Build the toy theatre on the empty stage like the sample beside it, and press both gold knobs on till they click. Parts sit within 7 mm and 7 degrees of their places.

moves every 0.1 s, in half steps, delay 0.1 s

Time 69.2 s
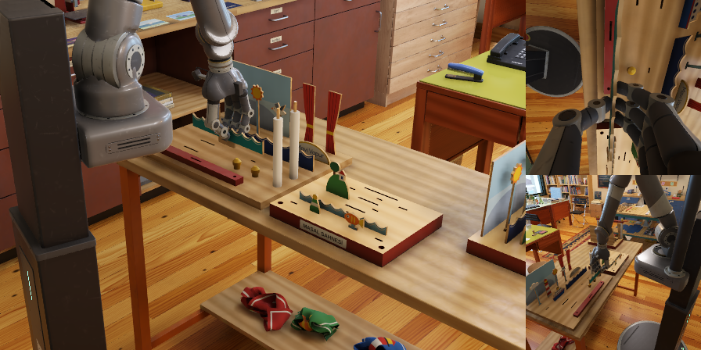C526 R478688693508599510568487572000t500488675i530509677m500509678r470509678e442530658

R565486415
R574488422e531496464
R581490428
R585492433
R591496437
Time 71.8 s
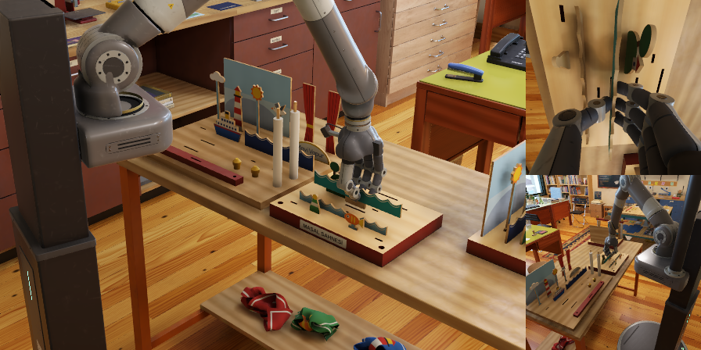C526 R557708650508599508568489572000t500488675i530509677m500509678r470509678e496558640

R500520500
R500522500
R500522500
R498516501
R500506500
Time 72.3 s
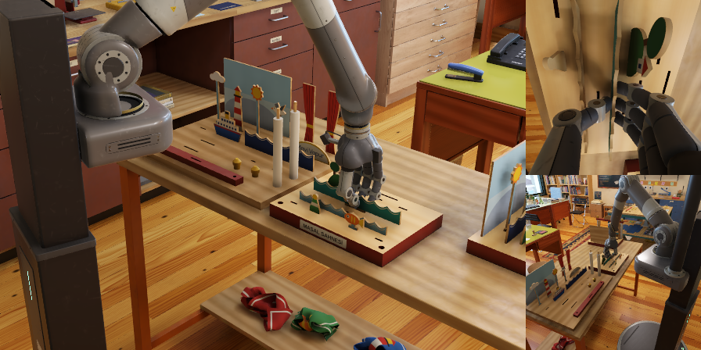C526 R557713650507599508568489572000t500488675i530509677m500509678r470509678e499561640

R500502500t500528484m500484492
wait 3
Rt500515493i500492497m500492497r500491497
Rt500501500i500499500m500499500r500499500
Rt500499500i500501500m500501500r500501500
Rt500498500i500503500m500503500r500503500
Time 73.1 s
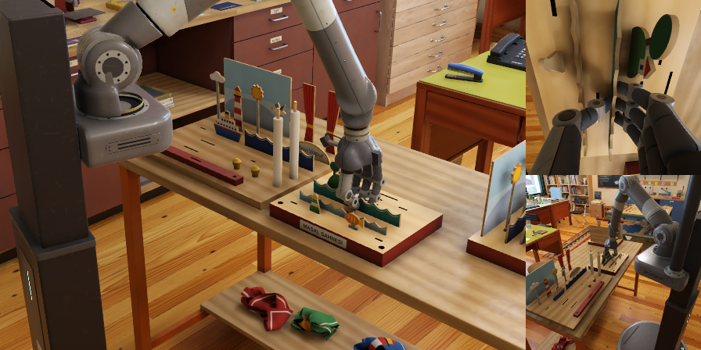C526 R557714651508599508568489572000t500487675i530510678m500510678r470510678e499562640

Rt500497499i500504499m500504499r500504499
Rt500497499
Rt500497500
Ri500503500m500503500r500504500
R499492498i500502501m500503501
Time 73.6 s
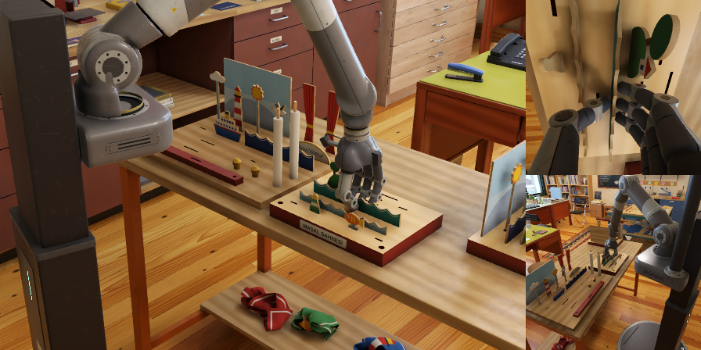C526 R557714651507599508568489572007t500483675i530514677m500514677r470514678e499562640

R499480498i500502501e488486507
R500466500
R500454504
R503446512t500499501
R508438529
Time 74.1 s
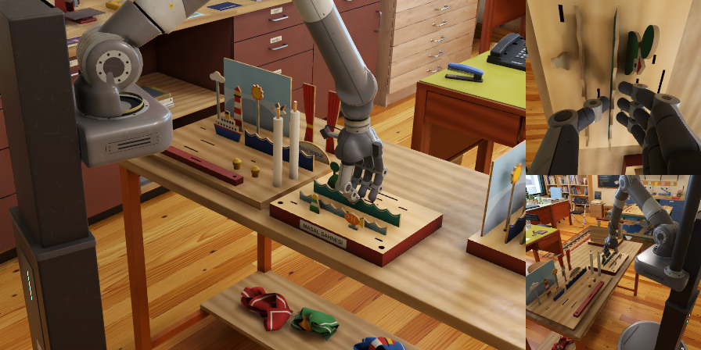C526 R556709651508599508568489572011t500482675i530517678m500517678r470517678e495557640

R510436552t500499500i500501500m500501500
R507436571t500499500
R499444587
R490456597
R481468603
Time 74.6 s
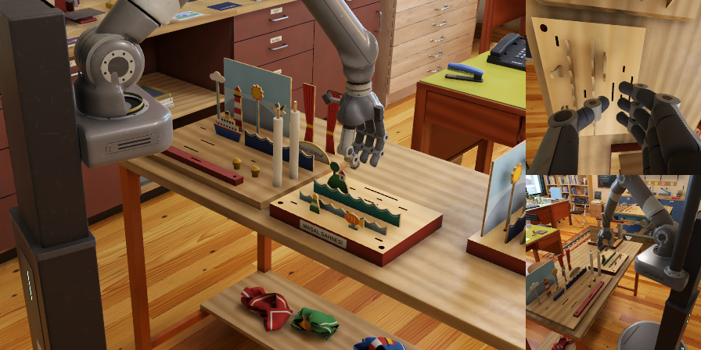C526 R558690666508599508568489572014t500481676i530517678m500517678r470517678e486550648

R478478604
R473484604
R470488605
R467490604502500499500
R467490604e468510550
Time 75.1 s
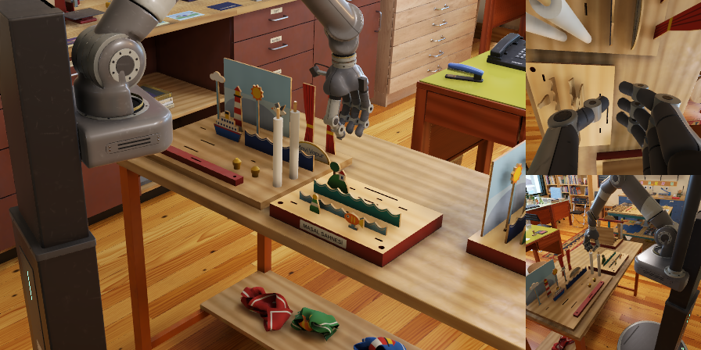C526 R552684692508599507568489572014t500480676i530517678m500518678r470517678e477550662

R460492598
R450500594
R437516580502500499500
R424534561
R418546547
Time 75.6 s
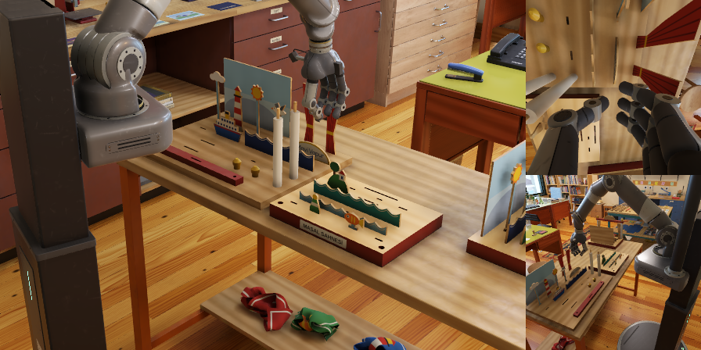C526 R538684722508599508568489572014t500480676i530518678m500518678r470517678e468553675

R416552537
R422550525
R434546518
R449538512
R463530509
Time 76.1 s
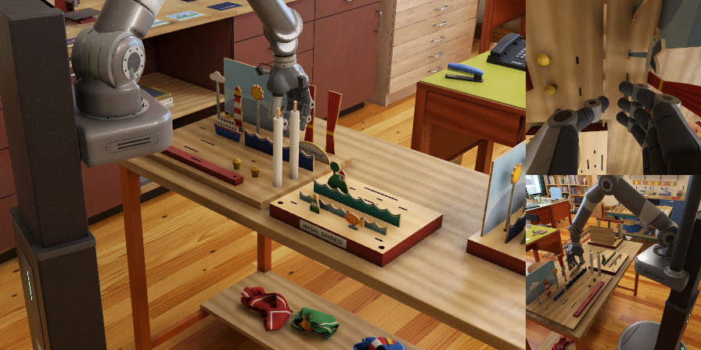C526 R518696730508599508568488572014t500480676i530518678m500518678r470517678e459555683

R474522506
R488516503
R497512499
hold
hold
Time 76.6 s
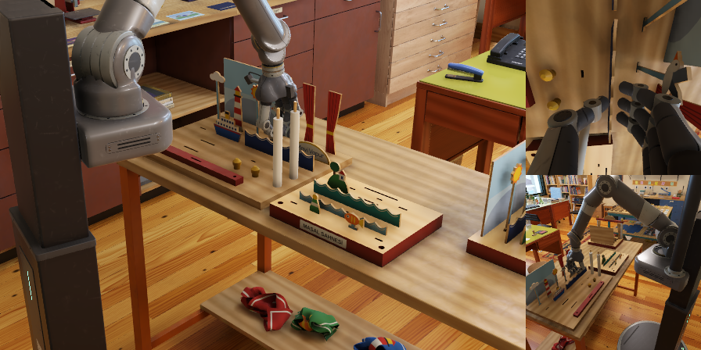C526 R510703732508599509568488572014t500480676i530518678m500518678r470517678e458558685

hold
hold
R500512500
R500524500
R500538500
R500544500
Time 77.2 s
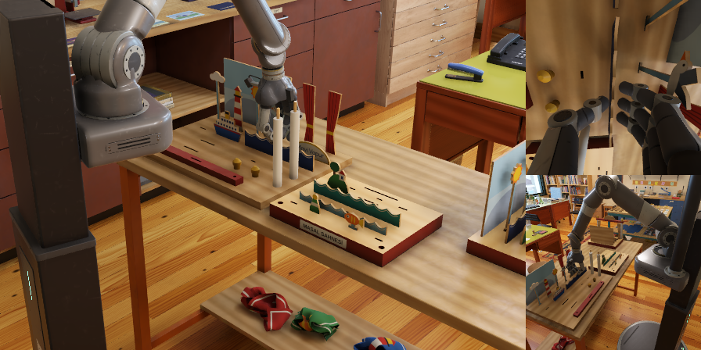C526 R510706732508599509568488572014t500480676i530518678m500518678r470517678e459559686

R500536500
R500522500
R500510500
hold
hold
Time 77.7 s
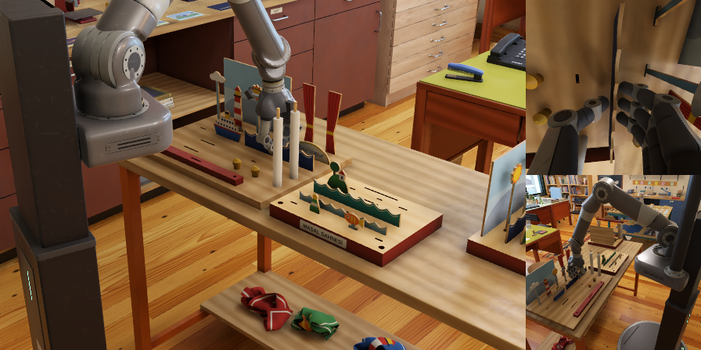C526 R510714732508599509568488572014t500480676i530518678m500518678r470517678e462565689

Rt500504500i500496500m500496500r500496500
Rt500505500i500495500m500495500
Rt500505500i500495500m500495500r500496500
Rt500505500i500495500m500495500r500495500
Rt500505500i500495500m500495500
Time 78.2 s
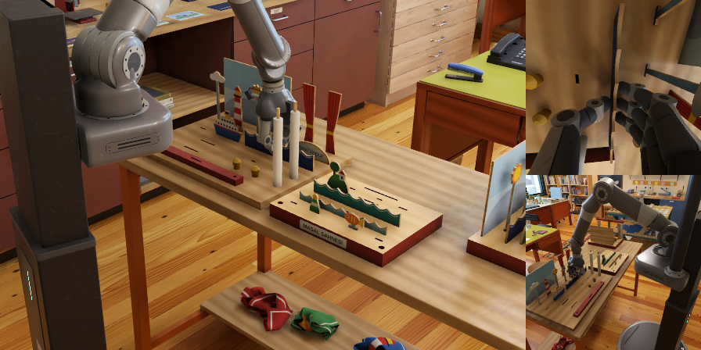C526 R510714732508599509568488572006t500484676i530513678m500513678r470514678e462565689

Rt500501500i500495500m500495500r500495500
Rt500506498i500497499m500497499r500498499
Rt500518491i500492496m500492496r500492496
Rt500529484i500486493m500486493r500487494
Rt500530482i500485492m500484492r500485493
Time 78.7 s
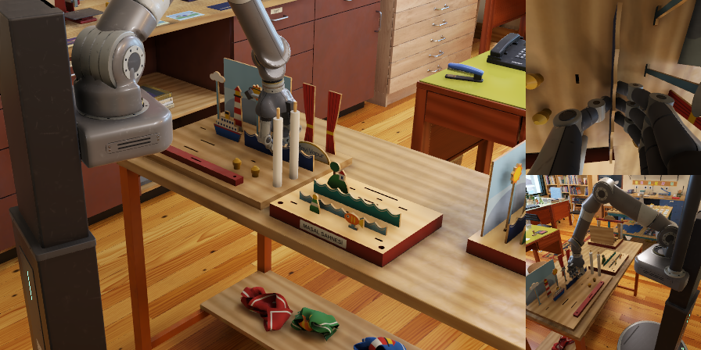C526 R510714732508599509568488572000t500487676i530510678m500510678r470510678e462565689

Rt500530483i500484493r500484493
R500492500i500484493m500484492
R500486500
R499478498
R497472499
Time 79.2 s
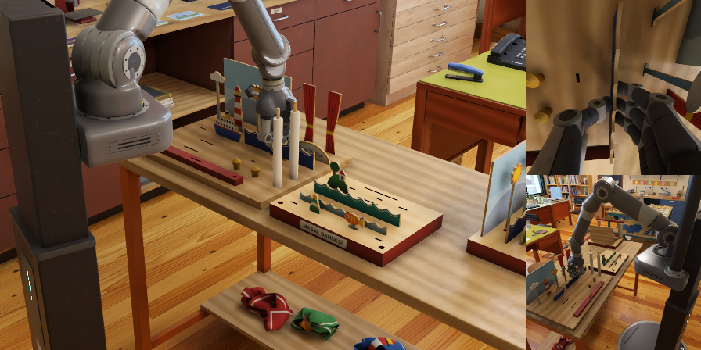C526 R510713732508599509568488572000t500488675i530510678m500510678r470510678e462564688

R498476501
R500486500
hold
hold
hold
R504488498
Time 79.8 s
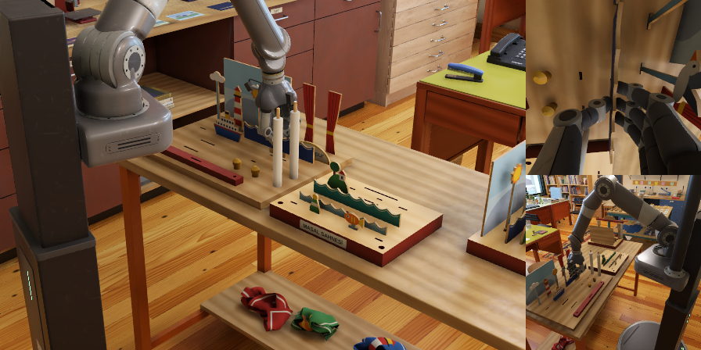C526 R510708732508599509568488572000t500488675i530510678m500510678r470510678e460560687

R508472493
R515454485e489472483
R521438478
R528422473
R537412468
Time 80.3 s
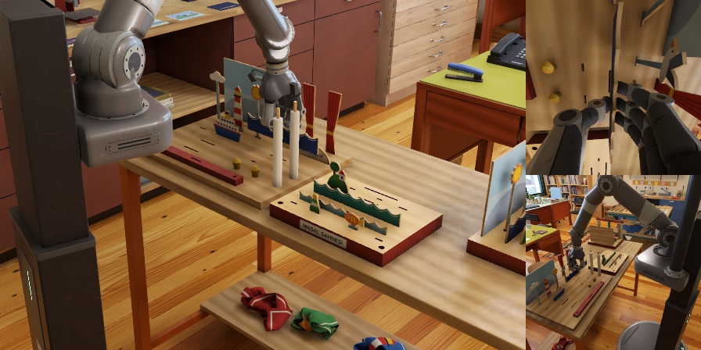C526 R513699729508599509568488572000t500488675i530510678m500510678r470510678e458554683

R541408464
R545410462
R554420458
R563436453
R568464440498500501500
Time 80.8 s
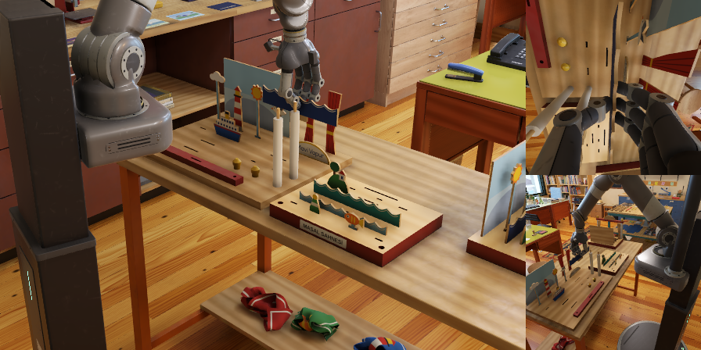C526 R523676721508599509568488572000t500488675i530510678m500510678r470510678e457542669

R571490426
R566516419498502501500
R558534416
R550546417
R548550418e549524482
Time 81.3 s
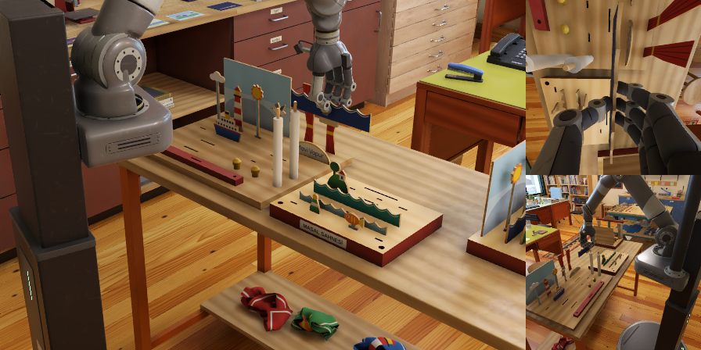C526 R543674699508599508569489572000t500488675i530510678m500510678r470510678e468543661

R547554418
R544558422
R542560422500500500500
R542560422
R536556429
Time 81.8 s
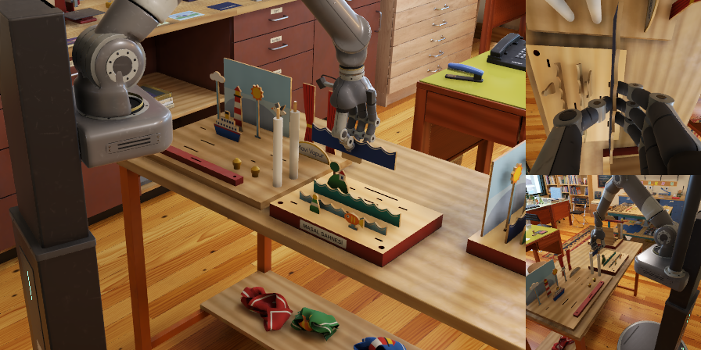C526 R556689677507599508569489572000t500488675i530510678m500510678r470510678e483551655

R530548440
R522538454
R516530470
R508522484
R503516492
